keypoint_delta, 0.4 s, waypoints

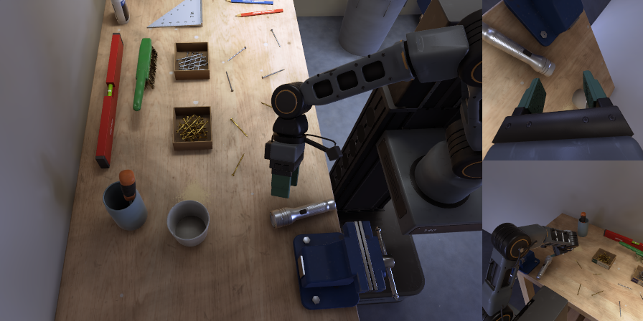R 123 738 355, -2 74 -67, -38 -63 -68, 65. Camera 1756, 3 87 49, 100 -4 0

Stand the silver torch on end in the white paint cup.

R547495467485523586536562546
